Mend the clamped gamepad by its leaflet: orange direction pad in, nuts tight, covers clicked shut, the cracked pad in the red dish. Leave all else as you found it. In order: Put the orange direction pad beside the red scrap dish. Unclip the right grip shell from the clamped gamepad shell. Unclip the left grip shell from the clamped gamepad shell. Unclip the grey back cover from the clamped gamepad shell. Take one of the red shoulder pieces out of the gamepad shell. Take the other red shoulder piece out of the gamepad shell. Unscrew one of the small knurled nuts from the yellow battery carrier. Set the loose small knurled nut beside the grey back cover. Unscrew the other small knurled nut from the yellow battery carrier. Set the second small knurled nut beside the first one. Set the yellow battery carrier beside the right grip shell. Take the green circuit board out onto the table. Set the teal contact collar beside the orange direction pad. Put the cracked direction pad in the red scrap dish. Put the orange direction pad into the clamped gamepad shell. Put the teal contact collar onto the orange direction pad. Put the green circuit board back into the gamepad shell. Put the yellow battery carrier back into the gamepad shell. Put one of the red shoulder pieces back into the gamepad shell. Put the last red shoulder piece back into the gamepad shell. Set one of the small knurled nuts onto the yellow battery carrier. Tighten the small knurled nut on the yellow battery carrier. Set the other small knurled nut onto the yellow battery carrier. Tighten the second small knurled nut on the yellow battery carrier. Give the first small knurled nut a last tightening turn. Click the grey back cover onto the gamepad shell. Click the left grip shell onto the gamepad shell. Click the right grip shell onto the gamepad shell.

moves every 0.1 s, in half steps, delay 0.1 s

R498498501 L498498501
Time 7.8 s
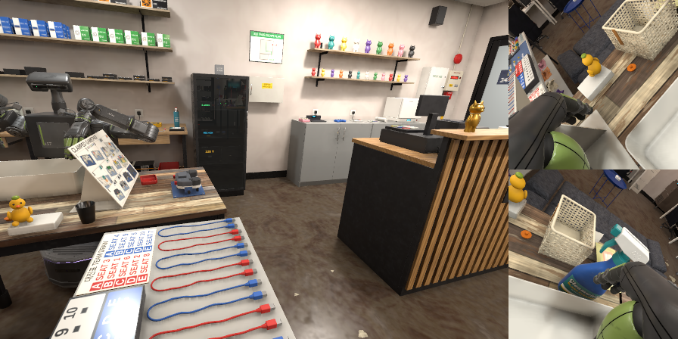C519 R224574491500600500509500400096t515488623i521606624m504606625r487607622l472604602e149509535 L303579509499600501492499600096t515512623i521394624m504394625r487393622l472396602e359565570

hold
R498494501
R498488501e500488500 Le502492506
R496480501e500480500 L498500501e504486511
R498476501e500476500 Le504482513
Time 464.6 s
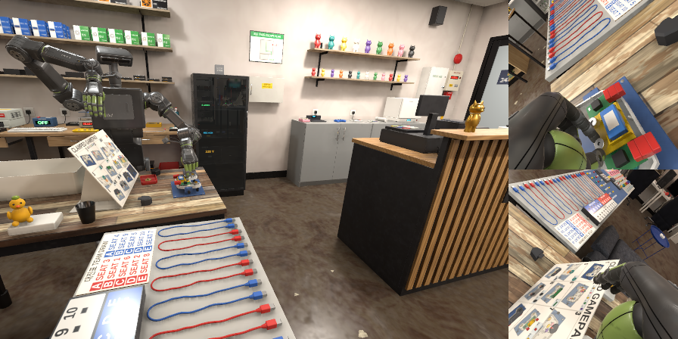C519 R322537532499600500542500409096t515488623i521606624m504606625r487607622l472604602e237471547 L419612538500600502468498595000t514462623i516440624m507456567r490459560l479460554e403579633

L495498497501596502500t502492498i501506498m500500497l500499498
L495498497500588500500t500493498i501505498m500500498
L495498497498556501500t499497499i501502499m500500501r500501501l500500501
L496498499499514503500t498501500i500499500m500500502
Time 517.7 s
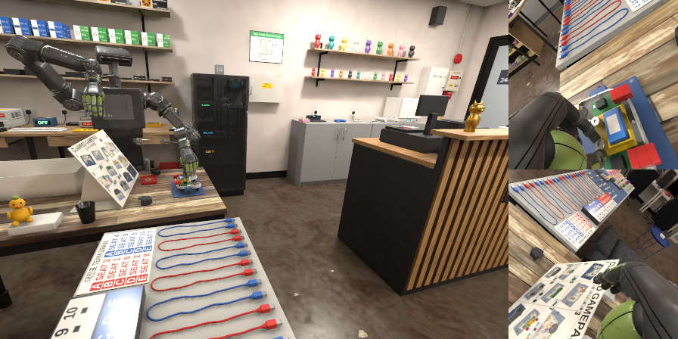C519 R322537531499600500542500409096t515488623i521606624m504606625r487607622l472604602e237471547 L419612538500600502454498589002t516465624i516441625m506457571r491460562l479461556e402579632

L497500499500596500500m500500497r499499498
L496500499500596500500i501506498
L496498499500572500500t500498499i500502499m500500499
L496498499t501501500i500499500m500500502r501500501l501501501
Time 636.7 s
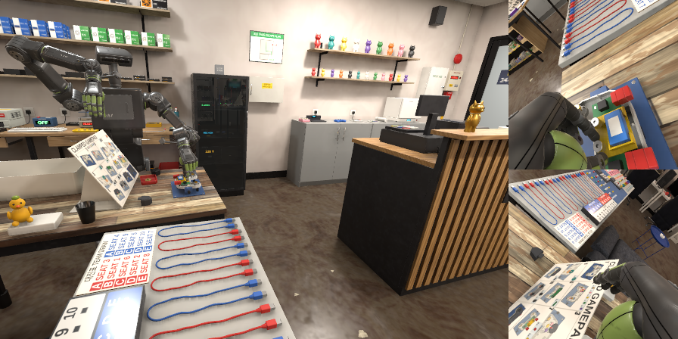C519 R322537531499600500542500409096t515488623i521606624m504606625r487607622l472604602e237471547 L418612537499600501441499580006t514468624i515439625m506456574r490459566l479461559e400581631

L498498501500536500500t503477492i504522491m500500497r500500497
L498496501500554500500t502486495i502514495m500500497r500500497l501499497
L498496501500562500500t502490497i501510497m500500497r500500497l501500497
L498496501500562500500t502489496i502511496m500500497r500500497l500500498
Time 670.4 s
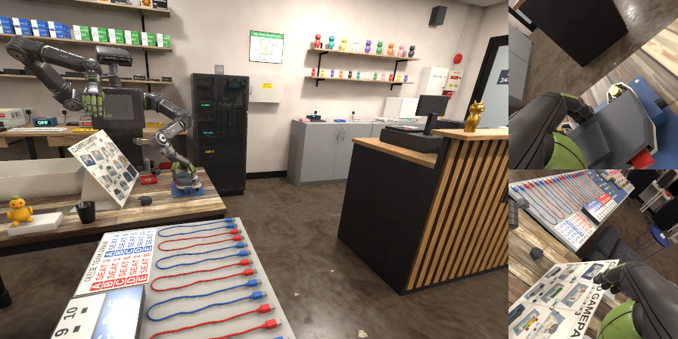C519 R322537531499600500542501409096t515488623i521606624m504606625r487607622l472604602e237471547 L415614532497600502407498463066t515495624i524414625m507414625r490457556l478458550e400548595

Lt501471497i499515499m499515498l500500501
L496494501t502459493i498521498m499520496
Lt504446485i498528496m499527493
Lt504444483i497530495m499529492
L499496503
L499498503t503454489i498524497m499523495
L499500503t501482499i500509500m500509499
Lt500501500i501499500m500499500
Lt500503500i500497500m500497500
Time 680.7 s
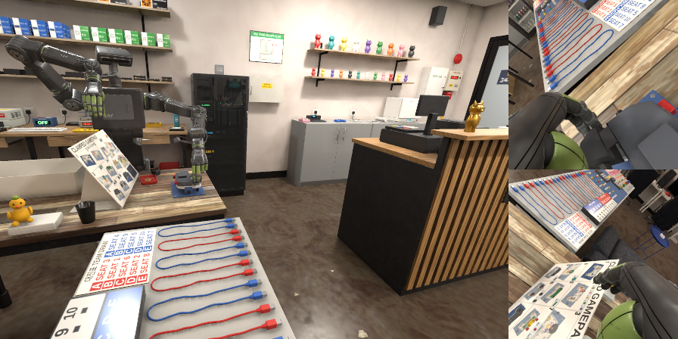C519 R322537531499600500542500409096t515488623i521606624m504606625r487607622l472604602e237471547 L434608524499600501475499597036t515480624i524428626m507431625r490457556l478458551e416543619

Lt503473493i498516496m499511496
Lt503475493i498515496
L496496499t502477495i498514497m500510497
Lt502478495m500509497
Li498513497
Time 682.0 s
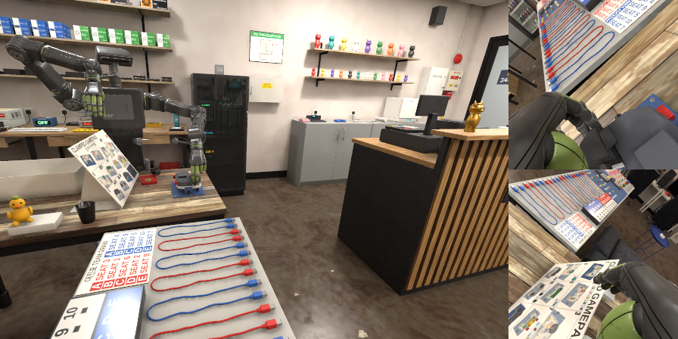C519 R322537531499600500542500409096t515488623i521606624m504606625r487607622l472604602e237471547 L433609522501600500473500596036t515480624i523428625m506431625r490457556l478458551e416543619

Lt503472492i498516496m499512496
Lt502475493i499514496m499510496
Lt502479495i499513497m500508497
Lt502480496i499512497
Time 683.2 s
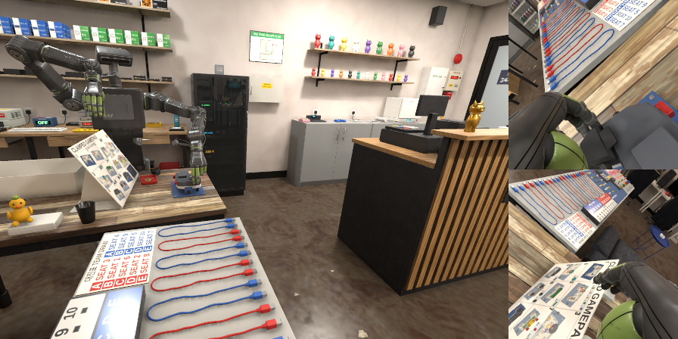C519 R322537531499600500542500409096t515488623i521606624m504606625r487607622l472604602e237471547 L433611522501600499473501596036t515481624i524428626m506432625r490457556l478458551e416544619

Lt503472492i498516496m500511496
Lt502473493i499515496m500510496
Lt502475493
L498498501t502476494m500509497
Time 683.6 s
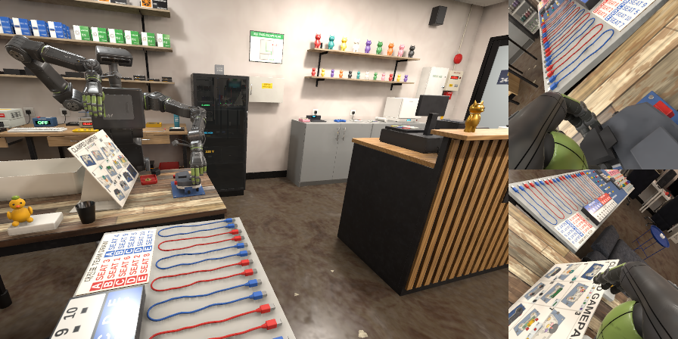C519 R322537531499600500542500409096t515488623i521606624m504606625r487607622l472604602e237471547 L433611522501600499473501596036t515481624i524428626m506431625r490457556l478458551e416544619

L498502501i498514497
L498506501t502475494
L496508501
L497512503
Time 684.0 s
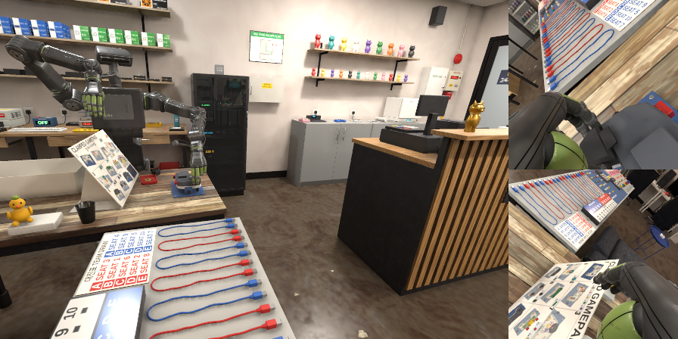C519 R322537531499600500542500409096t515488623i521606624m504606625r487607622l472604602e237471547 L433611522501600499473501596036t515481624i524428626m506431625r490457556l478458551e416545618

L499518503
L499520503t503473493i498515496m500510496
L497524503t503471492i498516496m500511496
L497528503t503469491i498517496
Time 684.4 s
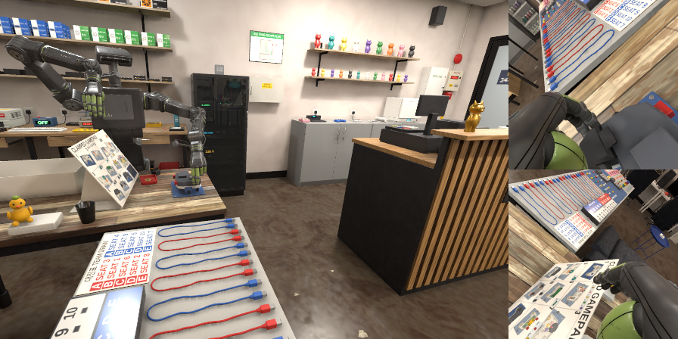C519 R322537532499600500542500409096t515488623i521606624m504606625r487607622l472604602e237471547 L433612522502600498473502596036t515481624i523428625m506432625r490457556l478458551e415545618

L499532503t503466489i499518495m500514495
L499534504t503463488i499519495m500515495
L497534503
L497534503
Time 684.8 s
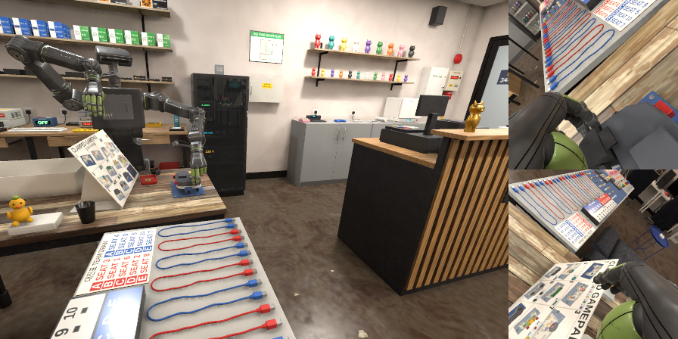C519 R321537532500600500542500409096t515488623i521606624m504606625r487607622l472604602e237471547 L433612522502600498473502596036t515482624i524429625m506433624r490457556l478458551e415546618

Lt503464489i497517496m499514495
Lt503466490i498516496m499513495
L497532503t503468491i498515496m499512496
L497522505m500511496
L497510505
L497500503t503469492
L497492503
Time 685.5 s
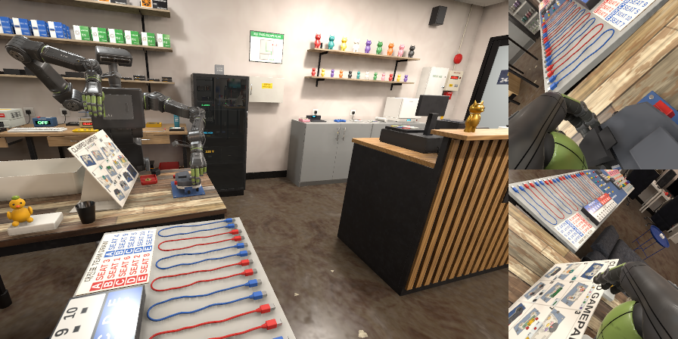C519 R322537531499600500542500409096t515488623i521606624m504606625r487607622l472604602e237471547 L433612522501600499473501596036t515481624i524429625m506433624r490457556l478458551e415545618

L497490503
L497488503
L496488501t502472493i498515497m500511496
Lt501475494i498514497
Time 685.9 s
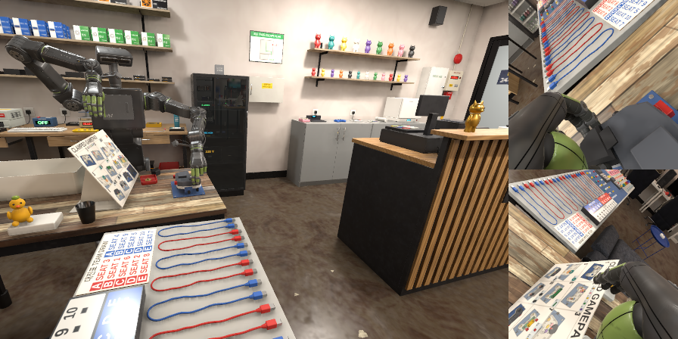C519 R322537531499600500542501409096t515488623i521606624m504606625r487607622l472604602e237471547 L433612522501600500473501596036t515481624i524428625m506432625r490457556l478458551e416545619

Lt501477494m499510496
Lt501479495i499513497
Lt501481496i499512497m500509497
L498492501
L498494501t501484497i499509498m500507498e499494492
Lt500494499i499503499m499503499
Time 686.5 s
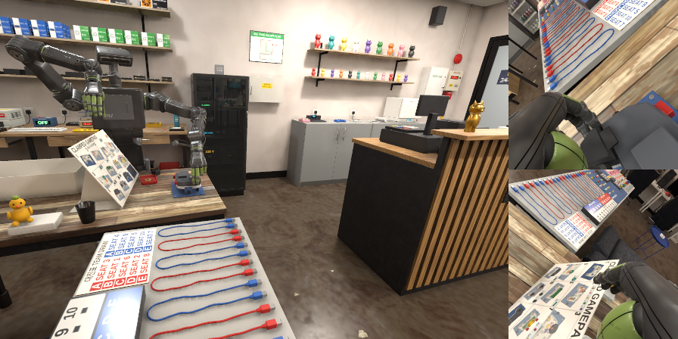C519 R322537531499600500542500409096t515488623i521606624m504606625r487607622l472604602e236471547 L433612522501600499473501596037t515481625i524428626m507432625r490457556l478458551e416545619

Lt500501500i500499500m499499500
Lt500502500i500497500m500497500
Lt500504500i500495500m500495500
L497498503t500511499i500487500m500485500r500502503l500500502
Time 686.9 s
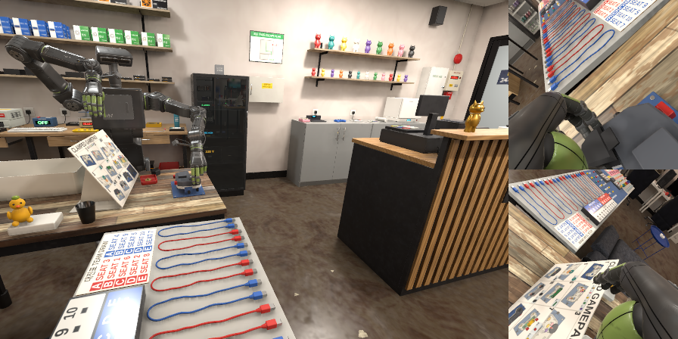C519 R322537531499600500542500409096t515488623i521606624m504606625r487607622l472604602e237471547 L434611522501600499473501596042t515484625i524426626m506430625r490457556l478458551e416544618

Lt500509500i500490500m500487500r500502506l501502505
Lt500505500i500494500r500502506l500501503
Lt500499500r500500503l501502505
Lt500498500r500500502
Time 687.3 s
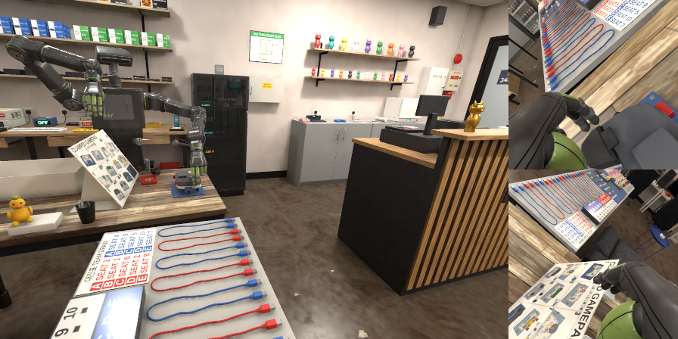C519 R322537531499600500542500409096t515488623i521606624m504606625r487607622l472604602e237471547 L433611522501600499473501596062t515493624i524415626m506416625r490460562l478460555e416544618

Lr500500502
Lr500500502l500500502
Lr500500502
Lr500500502
Lr500500502
L496496501
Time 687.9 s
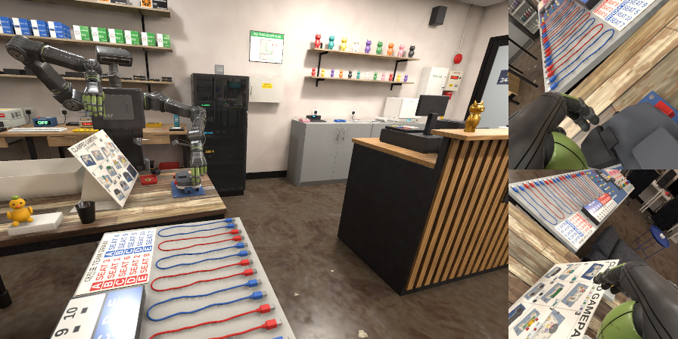C519 R322537531499600500542500409096t515488623i521606624m504606625r487607622l472604602e237471547 L433611522501600499473501596061t515491624i524415626m506416625r490460565l478461559e416544618

L496482501
L498466501
L499456503
L497454503
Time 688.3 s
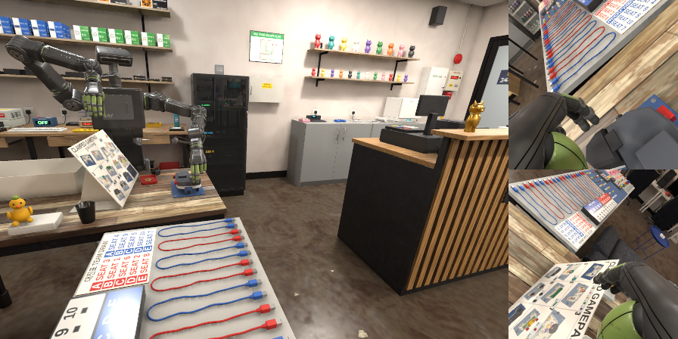C519 R322537531499600500542500409096t515488623i521606624m504606625r487607622l472604602e237471547 L433607522501600499473501596061t515491624i524415626m506416625r490460566l478461559e416543619

L490458508500496500500
L480462515500492500500
L462474530500486500500
L443488545500480500500
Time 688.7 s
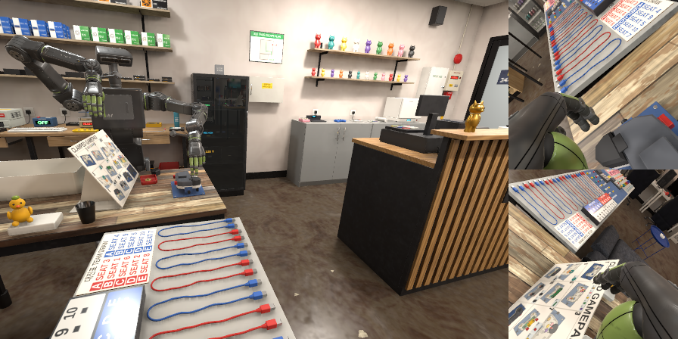C519 R322537531499600500542501409096t515488623i521606624m504606625r487607622l472604602e237471547 L430599524501600499469501595061t515491624i524415626m506416625r490460566l478461559e418539622

L428502556500474500500
L420512563501470502500e508502535
L414516565501468502500e505504528
L414516565501468502500e503506514
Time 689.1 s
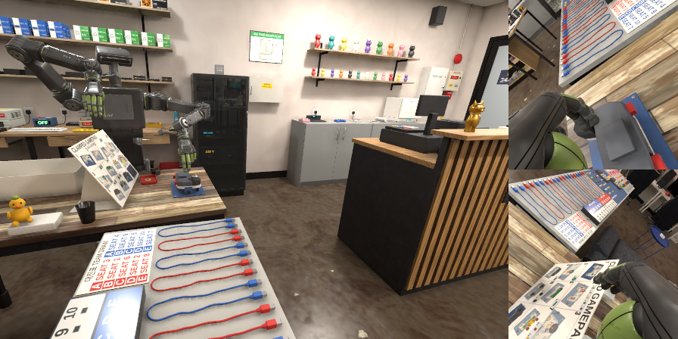C519 R322537531499600500542500409096t515488623i521606624m504606625r487607622l472604602e237471547 L415600537501600500451501587061t515491624i524415626m506416625r490460566l478461559e420538631

L414516565501468502500
L415516567501468502500
L414516565501468502500
L414518565501468502500
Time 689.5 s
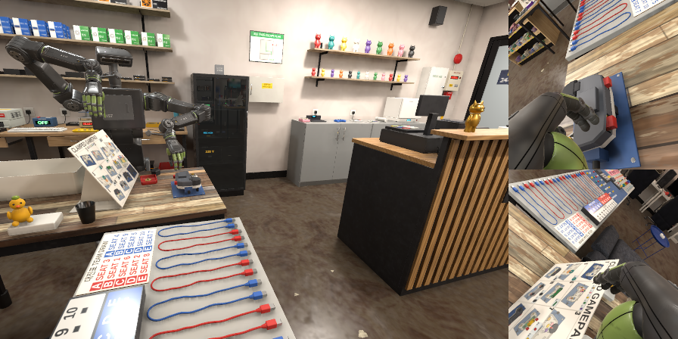C519 R322537531499600500542501409096t515488623i521606624m504606625r487607622l472604602e237471547 L397604551501600500432501573061t515491624i524415626m506416625r490460566l478461559e420541633

L414518565503468501500e485530463
L415518567503468501500e481534456
L414518565503468501500e474542448
L414518565503470503500e467550446
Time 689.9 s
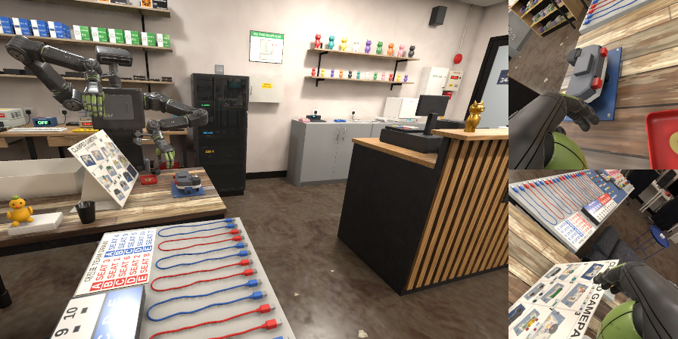C519 R322537531499600500542500409096t515488623i521606624m504606625r487607622l472604602e237471547 L379608565501600500416501555061t515491624i524415626m506416625r490460566l478461559e417548626

L419520561503472503500e462548443
L428522556503474501500e460518427
L448526541502480499500e469498432
L470528525502488499500e478500459
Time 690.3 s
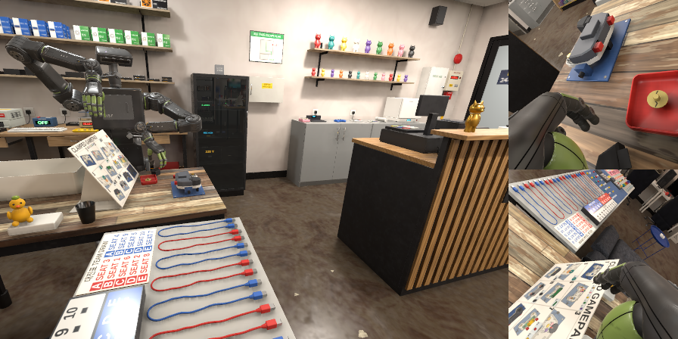C519 R322537531499600500542500409096t515488623i521606624m504606625r487607622l472604602e237471547 L363612577500600500407500537061t515491624i524415626m506416625r490460566l478461559e410556614

L486522513503494501500e486506484
hold
hold
hold
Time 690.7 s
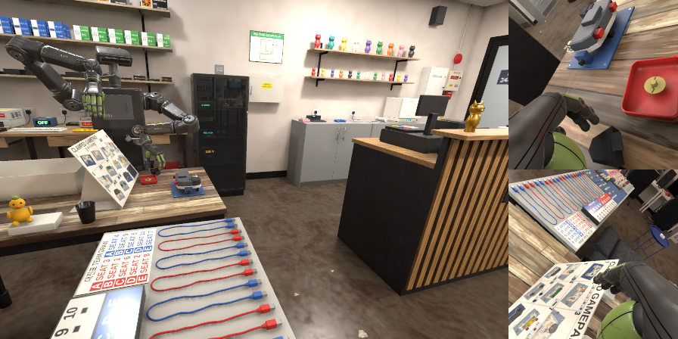C519 R322537531499600500542500409096t515488623i521606624m504606625r487607622l472604602e237471547 L361616579500600501406499533061t515491624i524415626m506416625r490460566l478461559e407556608

hold
hold
hold
L500500500
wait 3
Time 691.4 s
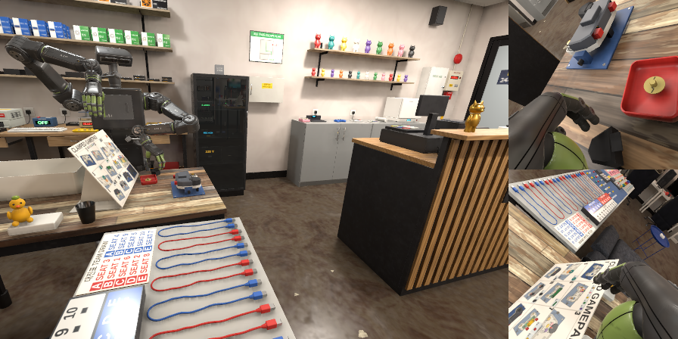C519 R322537531499600500542500409096t515488623i521606624m504606625r487607622l472604602e237471547 L361616579499600501406499533061t515491624i524415626m506416625r490460566l478461559e407556609

L499506503
L498514501500502500500
L498516501
L498516501
L498516501
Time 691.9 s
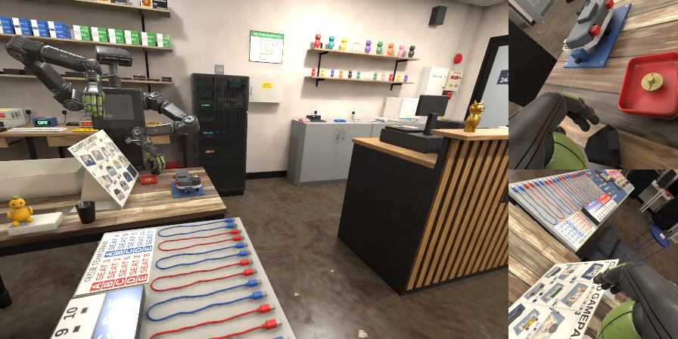C519 R322537531499600500542500409096t515488623i521606624m504606625r487607622l472604602e237471547 L361619579499600501406499534061t515491624i524415626m506416625r490460566l478461559e407557609

L498516501
L499512503
L499506503
hold
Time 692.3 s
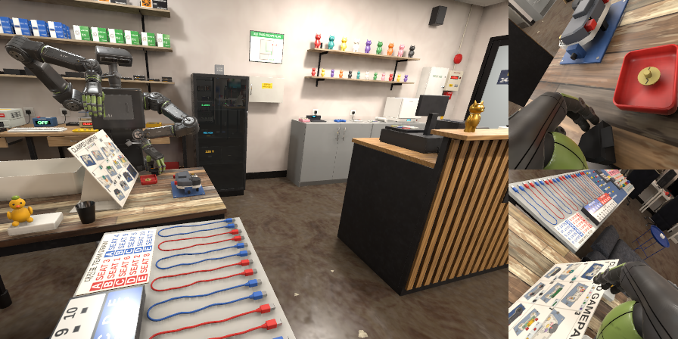C519 R322537531499600500542500409096t515488623i521606624m504606625r487607622l472604602e237471547 L361623579499600501406499534061t515491624i524415626m506416625r490460566l478461559e406559609

hold
Lt500494500i500505500m501506500
Lt500488500i500511500m501512500
Lt500488500i500511500m500512500
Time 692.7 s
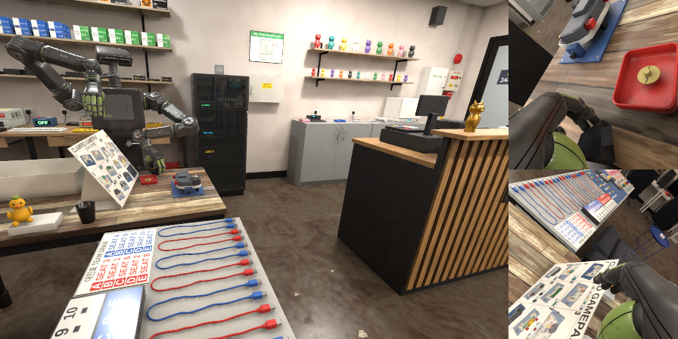C519 R322537531499600500542500409096t515488623i521606624m504606625r487607622l472604602e237471547 L361623579499600501406499534055t515488624i524418626m506419625r490460566l478461559e406559610

Lt500490500i500511500m500505500
Lt500502500
Lt501483496i499509498m500509497r500500499l501500499
Lt504464488i497518495m499518494r500500497l501500497
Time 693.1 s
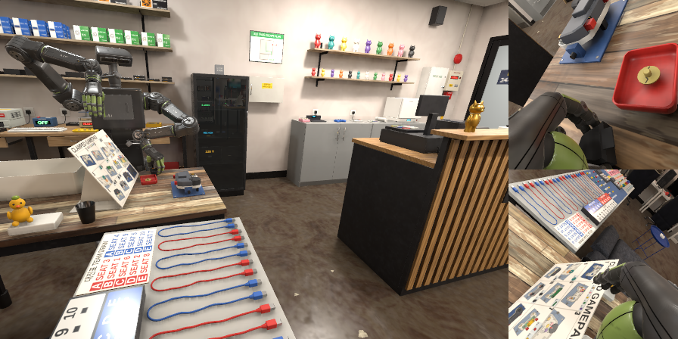C519 R322537531499600500542500409096t515488623i521606624m504606625r487607622l472604602e237471547 L361623579499600501406499534042t515483625i525427626m506426626r490460566l478461559e406559610

Lt506449477i497524492m499524490
Lt506452478r500500497
Lt506451478i497527491m499525490r500500497l500500498
Lt505454480i496526492m499524491l500500498
